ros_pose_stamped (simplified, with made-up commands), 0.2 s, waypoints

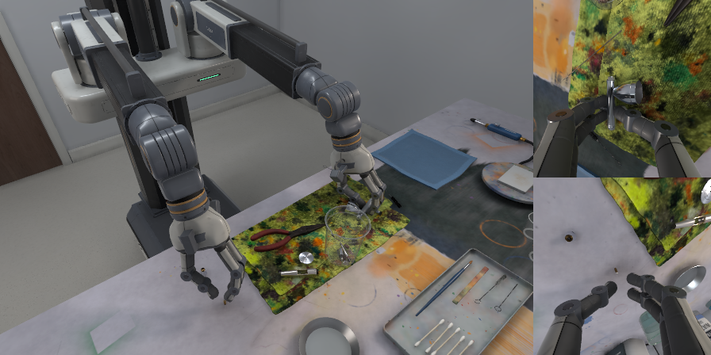R 831 -233 50, 37 1 -93, 62 74 26, 13, tips 0 -16 145, 12 14 147, -12 14 147. L 807 139 12, 32 10 -94, -90 -28 -34, 7, tips 0 -3 139, 12 -27 148, -12 -27 148. Camera 1149 -351 543, -65 44 -62, 59 81 -3
right_pose: {position: {x: 0.8305, y: -0.2327, z: 0.0495}, orientation: {x: 0.354, y: 0.916, z: 0.073, w: 0.176}}
right_gripper: {position: 0.0128}
right_thumb: {thumb_x: 0.0000, thumb_y: -0.0155, thumb_z: 0.1454}
right_index: {index_x: 0.0115, index_y: 0.0144, index_z: 0.1467}
right_middle: {middle_x: -0.0115, middle_y: 0.0144, middle_z: 0.1467}
left_pose: {position: {x: 0.8069, y: 0.1395, z: 0.0118}, orientation: {x: -0.794, y: 0.583, z: -0.101, w: 0.137}}
left_gripper: {position: 0.0067}
left_thumb: {thumb_x: 0.0000, thumb_y: -0.0028, thumb_z: 0.1387}
left_index: {index_x: 0.0115, index_y: -0.0266, index_z: 0.1479}
left_middle: {middle_x: -0.0115, middle_y: -0.0266, middle_z: 0.1483}

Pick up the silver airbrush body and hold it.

right_gripper: {position: 0.0130}
right_thumb: {thumb_x: 0.0000, thumb_y: -0.0152, thumb_z: 0.1460}
right_index: {index_x: 0.0115, index_y: 0.0142, index_z: 0.1469}
right_middle: {middle_x: -0.0115, middle_y: 0.0142, middle_z: 0.1469}
left_pose: {position: {x: 0.8068, y: 0.1394, z: 0.0109}, orientation: {x: -0.794, y: 0.583, z: -0.100, w: 0.136}}
left_gripper: {position: 0.0039}
left_thumb: {thumb_x: 0.0000, thumb_y: -0.0020, thumb_z: 0.1396}
left_index: {index_x: 0.0105, index_y: -0.0223, index_z: 0.1469}
left_middle: {middle_x: -0.0105, middle_y: -0.0223, middle_z: 0.1473}
